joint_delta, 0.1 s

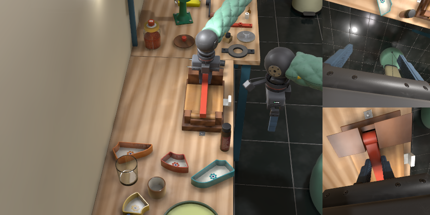R joints 100 13 -101 78 -79 84 -27, 866 100 107, 0 -1 -100, -100 0 0, 24. L joints -13 123 22 106 122 -87 25, 650 511 356, 0 0 -100, 0 -100 0, 110. Torso joints 536. Base. Camera 841 1535 1420, 10 -69 -72, -99 -11 -4

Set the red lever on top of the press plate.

R500499497499498502500519 B500500500
